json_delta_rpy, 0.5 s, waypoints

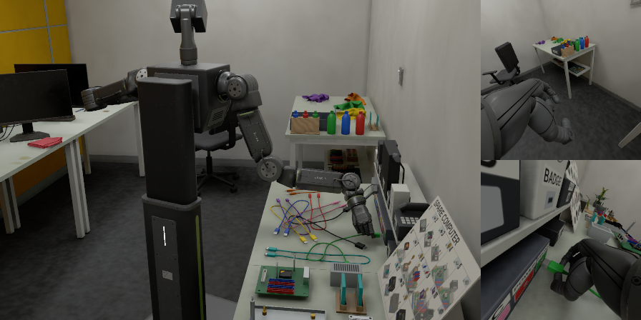R 70 -715 19, 5 -41 -91, -94 -32 10, 4, tips 15 28 91, 15 50 92, 5 38 53, -8 34 48, -18 34 43. L 423 300 262, 4 -50 -87, -100 -9 0, 20, tips 14 -17 91, 14 -62 91, 5 -36 62, -8 -34 55, -18 -33 50. Base. Camera -1482 -1071 812, 83 47 -31, 48 -87 -2

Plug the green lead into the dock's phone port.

{"right": {"position": {"x": 2.4, "y": -7.4, "z": 0.8}, "grip": 0.00, "thumb": {"thumb_x": 3.4, "thumb_y": 25.9, "thumb_z": -19.6}, "index": {"index_x": 6.1, "index_y": -25.6, "index_z": -21.6}, "middle": {"middle_x": 0.0, "middle_y": 0.0, "middle_z": -0.1}, "ring": {"ring_x": -0.1, "ring_y": 0.1, "ring_z": -0.3}, "little": {"little_x": 0.3, "little_y": 0.0, "little_z": 0.0}}, "left": {"position": {"x": -0.7, "y": 0.1, "z": 0.3}, "rotation": {"roll": 0.0, "pitch": -0.1, "yaw": 0.8}, "thumb": {"thumb_x": 1.1, "thumb_y": 0.0, "thumb_z": 0.3}, "index": {"index_x": -0.2, "index_y": -0.1, "index_z": 0.3}, "middle": {"middle_x": 0.0, "middle_y": -0.3, "middle_z": 0.0}, "ring": {"ring_x": -0.1, "ring_y": -0.3, "ring_z": 0.0}, "little": {"little_x": 0.6, "little_y": 0.0, "little_z": -0.6}}, "base": {"forward": 0.1, "left": 0.1, "turn_left": 0.0}}
